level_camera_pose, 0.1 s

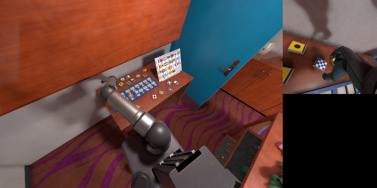R -305 831 728, -2 100 -1, -19 0 98, 44, tips 15 6 124, 15 88 126, 7 43 74, -10 40 66, -21 39 60. Base. Camera 900, 0 81 59, 100 0 0
R424708432498600499481500598044t500500500i500500500m500500500r500500500l500500500 B500500500

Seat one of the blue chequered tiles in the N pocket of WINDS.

R420712433500600500483500599044i500501500m500500499
